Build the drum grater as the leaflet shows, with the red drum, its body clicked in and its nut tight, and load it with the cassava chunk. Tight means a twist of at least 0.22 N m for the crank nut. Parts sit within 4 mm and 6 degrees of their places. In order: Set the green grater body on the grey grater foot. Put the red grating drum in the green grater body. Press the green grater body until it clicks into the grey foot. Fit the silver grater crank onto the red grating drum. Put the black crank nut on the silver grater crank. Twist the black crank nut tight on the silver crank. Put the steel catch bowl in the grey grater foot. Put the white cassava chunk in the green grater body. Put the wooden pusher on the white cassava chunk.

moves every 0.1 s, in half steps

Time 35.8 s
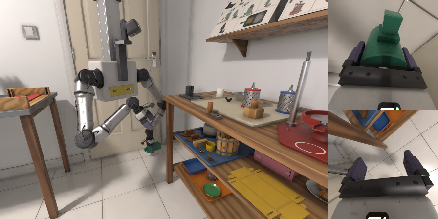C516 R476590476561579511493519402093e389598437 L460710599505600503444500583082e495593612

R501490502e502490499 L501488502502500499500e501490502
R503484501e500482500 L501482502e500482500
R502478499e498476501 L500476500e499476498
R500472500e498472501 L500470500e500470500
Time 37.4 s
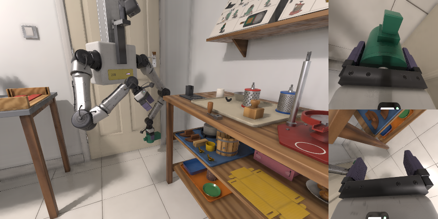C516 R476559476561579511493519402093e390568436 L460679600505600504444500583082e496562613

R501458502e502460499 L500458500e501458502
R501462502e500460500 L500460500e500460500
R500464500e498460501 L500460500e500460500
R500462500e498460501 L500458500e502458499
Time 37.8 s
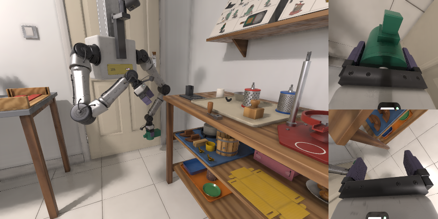C516 R476550476561579511493519402093e390559436 L460670599505600504444500583082e496554613

R500458500e500458500 L501454502e503456501
R500458500e500458500 L501456502e501456502
R500458500e500458500 L501458502e500458500
R500460500e498460501 L500460500e500460500
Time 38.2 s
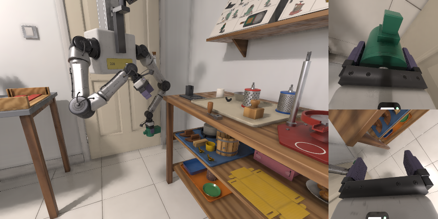C516 R476541476561579511493519402093e390550436 L460661600505600504444500583082e496544613

R500458500e502460499 L500456500e503458501
R500462500e500460500 L500458500e500460500
R501460502e500460500 L502456499e501458502
R501460502e500460500 L500458500e501458502
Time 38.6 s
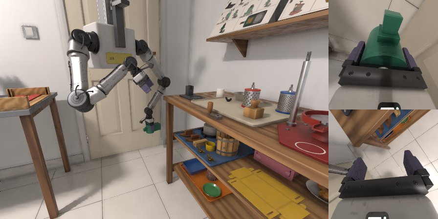C516 R476532476561579511493519402093e390541436 L460652599505600504444500583082e496536613

R500460500e500460500 L501458502e500458500
R500458500e500458500 L500456500e503458501
R500460500e500458500 L500456500e502458499
R500458500e500458500 L500456500e501458502
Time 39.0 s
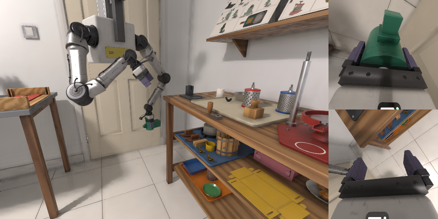C516 R476523476561579511493519402093e390532436 L460643600505600504444500583082e497527613

R500462500e498460501 L500460500e500460500
R500460500e500460500 L501458502e500460500
R500460500e500460500 L500458500e501458502
R503460501e500460500 L501458502e501458502
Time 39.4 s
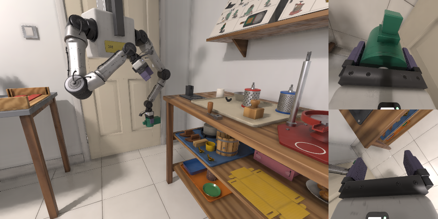C516 R476515476561579511493519402093e390524436 L460636600505600504444500583082e496518613

R501458502e502460499 L500456500e503458501
R500460500e500460500 L500458500e503458501
R500460500e498460501 L500458500e500460500
R500460500e498458501 L500456500e500458500
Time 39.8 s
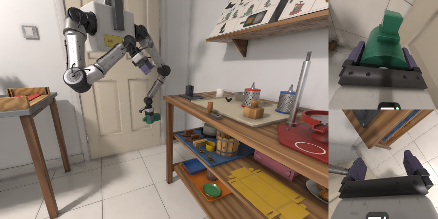C516 R476505476561579511493519402093e390515436 L460626600505600504444500583082e496509613

R500460500e498458501 L500456500e500456500
R500458500e500458500 L503456501e501458502
R500458500e500458500 L501458502e501458502
R500462500e498460501 L501462502e499460498
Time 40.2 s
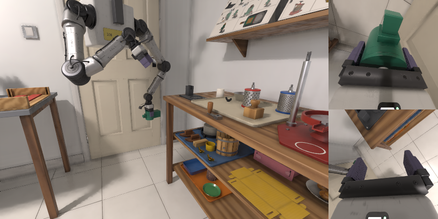C516 R476496476561579511493519402093e390506436 L460617600505600504444500583082e496500613

R500470500e492462502 L500468500e496464496
R500478500e494468501 L500474500e496470496
R500484500e498478501 L500480500e498480496
R501488502e500490500 L500486500e500490500
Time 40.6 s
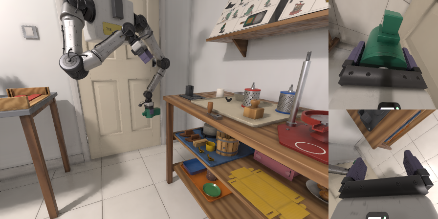C516 R476491476561579511493519402093e389499436 L460611599505600504444500583082e495494612

Le501496502
hold
L501496502
hold
hold
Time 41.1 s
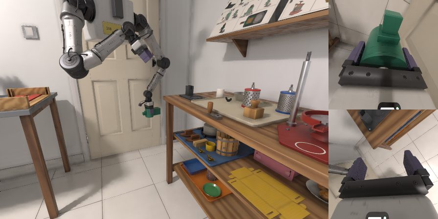C516 R476490476561579511493519402093e389498436 L460611600505600504444500583082e495493612

hold
B503499504
B508496510
B513493517
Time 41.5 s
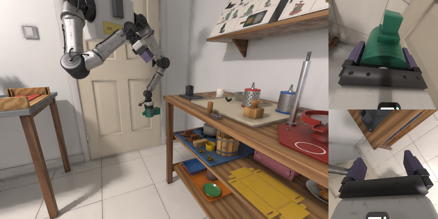C516 R478490476560579512495519402093e391498435 L460611599505600504442500582082e495493612

B517491524
B522488530
B527484536
B532480542
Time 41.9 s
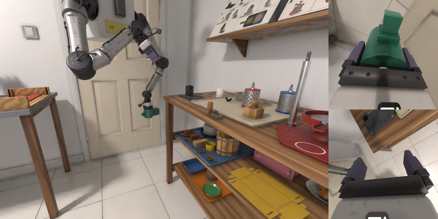C516 R488490473559579518504519402093e404498424 L458611593505600505434500576082e492493610

B536477548
B539473552
R502500499 B541468557
B544464561
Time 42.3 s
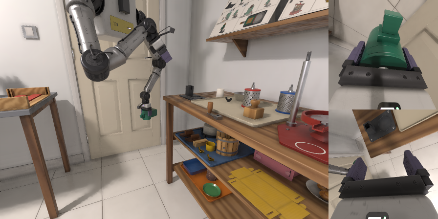C516 R504490466555579527520519404093e428498406 L454611580504600505423500564082e486493603

B546459564
B546454567
B546450570
B545446572
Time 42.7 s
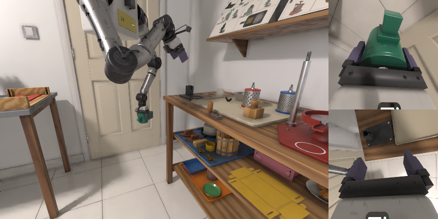C516 R519490459550579537537519409093e459498385 L450611562503600506413500549082e476493589

B542442572
B539439572
B536438572
B532437572
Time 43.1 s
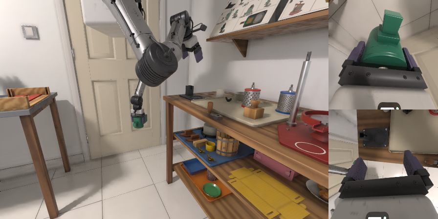C516 R535490450539579547558519421093e492498365 L443611533501600506403500526082e463493568

B528436571
B524437569
B519440565
B514443562
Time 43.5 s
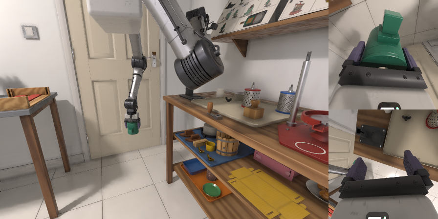C516 R545490442529579554573519434093e520498351 L437611505500600507400500506082e450493543

B511446558
B508451553
B505456549
B503462544
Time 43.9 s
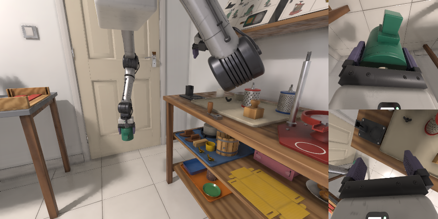C516 R548490437520579558583519447093e540498343 L432611482499600506401500490082e439493521

B501467538
B500472531
B500478525
B499484519
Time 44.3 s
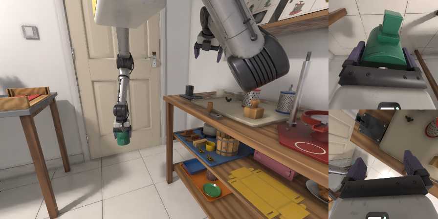C516 R549490435514579560587519455093e551498339 L430611468499600506402500481082e432493507

B499490513
B500495506
hold
hold
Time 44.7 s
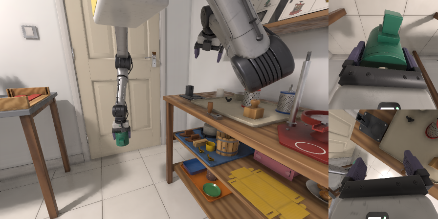C516 R549490434513579560588519456093e553498339 L429611467498600506402500479082e431493504

hold
hold
hold
hold
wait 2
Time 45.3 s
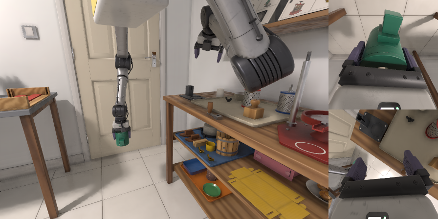C516 R549490435513579560588519456093e553498339 L429611467498600506402500479082e431493504

L508476503505488502500
L517452507511474504500
L526430512516462505500
L531416513519452506500
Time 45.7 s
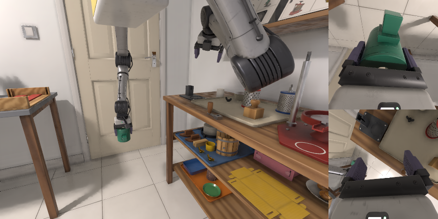C516 R549490435513579560588519456093e553498339 L432602468494599513407499462082e429489509

L538404512521442505500
L543400514522438504500e495462534
L547398517523434506500e500466531
L552400519521432505500e499468530
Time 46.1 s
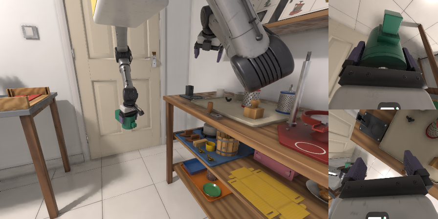C516 R549490434513579560588519456093e553498339 L441580471481595523434505425082e427481516

L553404521519430506500e502470526
L554410522518430504500e504472522
L558416522515430504500e508474521
L563420522513430504500
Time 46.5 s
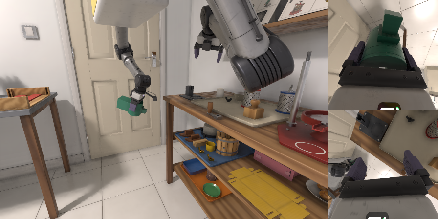C516 R549490434513579560588519456093e553498339 L453560476465592521481515403082e428474522

L566426525511430504500
L570430528506430504500
L573436530502430504500
L580440529499430503500
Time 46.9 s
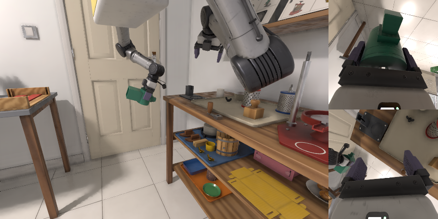C516 R549490434513579560588519456093e553498339 L466546481456590506527520406082e430469526

L584442529495430503500
L588444532490430503500
L593446534486430503500
R499502503 L598446534480432501500e521482512
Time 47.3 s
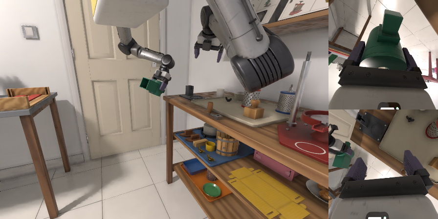C516 R549490435513579560588519456093e553498339 L487533488460588474576516437082e434465529

R497512513498500501500 L601444532475434499500e522486509
R492526529495498503500 L601444532470436499500e521494505
R480548550490496507500 L601444532463440498500
R470564569485496510500 L600444530458442496500
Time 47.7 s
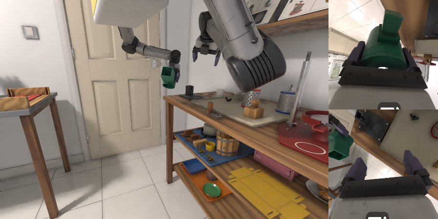C516 R548495439511581558588519456093e551500344 L506522494478580444596507473082e439463530

R461568582481494512500 L599444528453446495500
R457564589479492513500 L596444526449450492500
R469554598479492513500 L587448521445456489500
R481544606483494511500 L576454518442462487500
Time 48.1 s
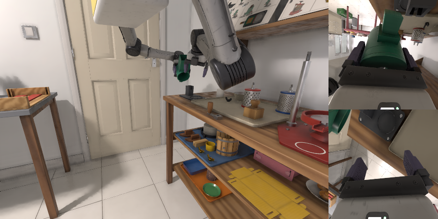C516 R539510460500590544588521458093e546500364 L530509501513549414599500515082e445468528

R492534600487496506500 L563466513439468486500
R497526584491496504500 L547480510441472485500
R500518558 L530494503449480483500
R502510535499498503500 L515506499459488485500
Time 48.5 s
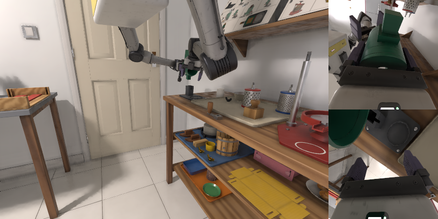C516 R537517478495593537589521459093e543495382 L540503504535507407594500535082e450479520

R503504514 L505518497476494492500
R503500505500500500500 L504528498492496497500
L502532499
L500530500
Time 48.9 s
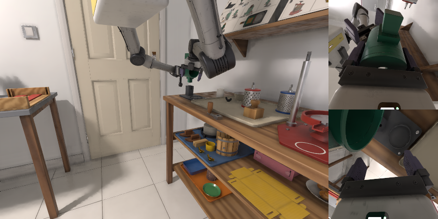C516 R538517480494593537589522459093e542494384 L541509504538495408592500539082e453483516

L499518498
L500508500
hold
hold
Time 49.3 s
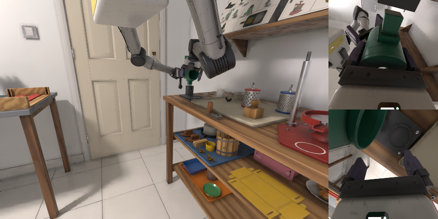C516 R538517480495593537589522459093e542494384 L541511504538496408592500538082e454484515

L500498500499500498500
hold
hold
L500502500496500500500
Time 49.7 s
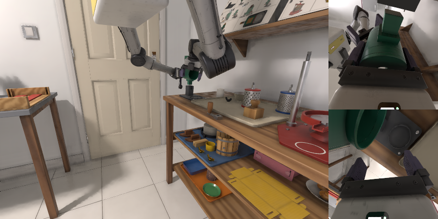C516 R538517480495593537589522459093e542494384 L541511504538495408592499538082e454484515

L499504498495500498500
L499506498
L500504500
L501502502
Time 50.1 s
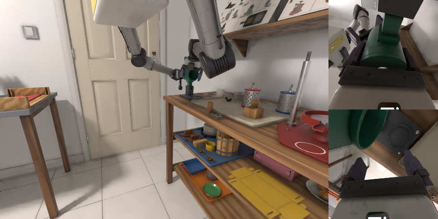C516 R538517480495593537589522459093e542494384 L541513504538493408592500538082e455485514

hold
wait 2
L500500500
L500502500
L500504500
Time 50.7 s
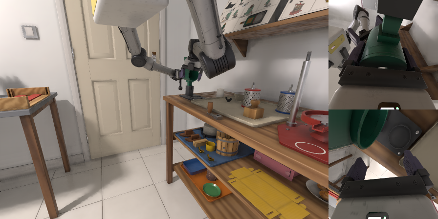C516 R538517480495593537589522459093e542494384 L541513504538493408592500538082e455485514

L500504500
L500504500
L501504502
L501504502
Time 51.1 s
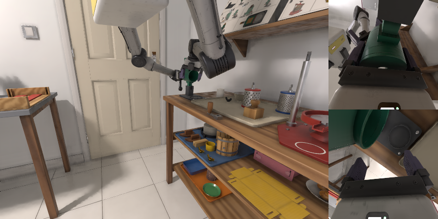C516 R538517480495593537589522459093e542494384 L541515504538493408592500538082e456486513

L501504502
L500504500
L500502500
L500504500
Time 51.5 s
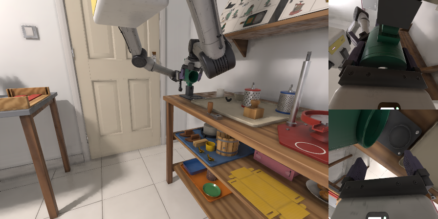C516 R538517480495593537589522459093e542494384 L541516504538493408592500538082e456486513

L501504502
L501504502
L501502502
L500504500
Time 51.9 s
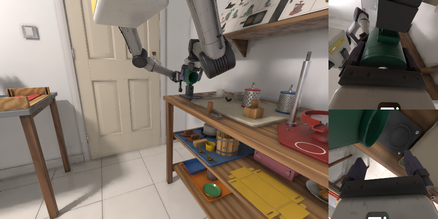C516 R538517480495593537589522459093e542494384 L541517504538493408592500538082e457486513

L500504500
L501504502
L501502502
L501504502
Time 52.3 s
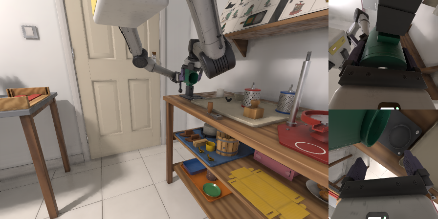C516 R538517480495593537589522459093e542494384 L541518504538493408592500538082e458487512

L500504500
L500504500
L501504502
L501504502
